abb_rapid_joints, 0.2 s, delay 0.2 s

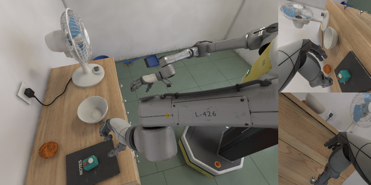R joints 55 15 -54 83 -161 36 -144, 659 210 845, 38 37 -84, 60 59 54, 104, tips 9 -10 133, 25 112 135, 7 114 135, -11 113 131. L joints -4 147 -26 108 -165 -5 -106, 518 631 1111, 36 56 -75, -85 53 -1, 61, tips 12 -12 134, 26 -89 135, 7 -90 136, -11 -44 71. Torso joints 673. Camera 332 683 1594, 35 -49 -80, -85 -52 -5
T_ROB_R: MoveAbsJ [54.9,15.1,-54.3,82.9,-160.8,36.2,-143.5], vmax, fine, tool0;
T_ROB_R: g_MoveTo 103.7;
T_ROB_R: Set_thumb [8.7,-10.3,132.9];
T_ROB_R: Set_index [24.8,111.8,135.1];
T_ROB_R: Set_middle [6.5,113.7,135.3];
T_ROB_R: Set_ring [-11.2,113.3,131.1];
T_ROB_L: MoveAbsJ [-3.7,146.9,-26.3,108.0,-164.9,-4.9,-106.3], vmax, fine, tool0;
T_ROB_L: g_MoveTo 60.7;
T_ROB_L: Set_thumb [12.3,-12.5,134.3];
T_ROB_L: Set_index [26.2,-88.8,135.3];
T_ROB_L: Set_middle [7.0,-89.9,135.6];
T_ROB_L: Set_ring [-11.0,-43.8,70.9];
Set_torso [672.7];

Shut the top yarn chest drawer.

T_ROB_R: MoveAbsJ [54.5,15.7,-54.1,84.1,-160.2,36.9,-144.1], vmax, fine, tool0;
T_ROB_R: Set_thumb [8.8,-9.9,133.1];
T_ROB_R: Set_index [24.7,112.5,135.3];
T_ROB_R: Set_middle [6.6,112.9,135.6];
T_ROB_R: Set_ring [-11.2,113.4,131.0];
T_ROB_L: MoveAbsJ [-3.8,147.0,-26.2,107.9,-164.9,-4.9,-106.2], vmax, fine, tool0;
T_ROB_L: g_MoveTo 60.8;
T_ROB_L: Set_thumb [12.2,-11.8,134.2];
T_ROB_L: Set_index [26.1,-88.3,135.3];
T_ROB_L: Set_middle [6.9,-90.1,135.6];
T_ROB_L: Set_ring [-11.0,-43.7,70.7];
